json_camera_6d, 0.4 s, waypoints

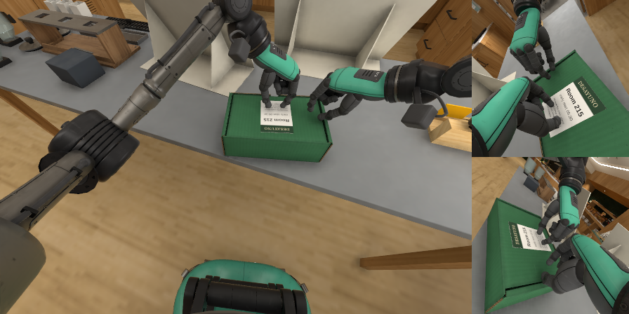R 194 -108 424, -20 34 92, -72 -68 9, 5, tips 15 33 124, 15 63 126, 6 43 74, -10 41 66, -21 39 59. L 101 -136 450, 3 54 84, -100 -3 6, 10, tips 16 -29 125, 15 -65 126, 7 -44 75, -10 -40 66, -21 -39 59. Base. Head 6 42. Camera 401, -3 -54 -84
{"right": {"position": [0.194, -0.108, 0.424], "rotation": [-0.658, 0.647, -0.385, -0.725, -0.683, 0.091], "gripper": 0.005, "thumb": [0.015, 0.033, 0.124], "index": [0.015, 0.063, 0.126], "middle": [0.006, 0.043, 0.074], "ring": [-0.010, 0.041, 0.066], "little": [-0.021, 0.039, 0.059]}, "left": {"position": [0.101, -0.136, 0.450], "rotation": [-0.062, 0.838, -0.542, -0.998, -0.035, 0.061], "gripper": 0.010, "thumb": [0.016, -0.029, 0.125], "index": [0.015, -0.065, 0.126], "middle": [0.007, -0.044, 0.075], "ring": [-0.010, -0.040, 0.066], "little": [-0.021, -0.039, 0.059]}, "base": [0.000, 0.000, 0.000], "head": [0.106, 0.732]}

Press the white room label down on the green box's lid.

{"right": {"position": [0.195, -0.103, 0.433], "rotation": [-0.659, 0.642, -0.392, -0.724, -0.683, 0.097], "gripper": 0.015, "thumb": [0.015, 0.023, 0.126], "index": [0.015, 0.062, 0.126], "middle": [0.006, 0.043, 0.074], "ring": [-0.010, 0.041, 0.065], "little": [-0.021, 0.039, 0.059]}, "left": {"position": [0.103, -0.153, 0.465], "rotation": [-0.053, 0.843, -0.536, -0.998, -0.028, 0.055], "gripper": 0.013, "thumb": [0.014, -0.028, 0.124], "index": [0.014, -0.067, 0.125], "middle": [0.006, -0.043, 0.074], "ring": [-0.010, -0.040, 0.066], "little": [-0.021, -0.039, 0.059]}, "base": [0.000, 0.000, 0.000], "head": [0.107, 0.731]}
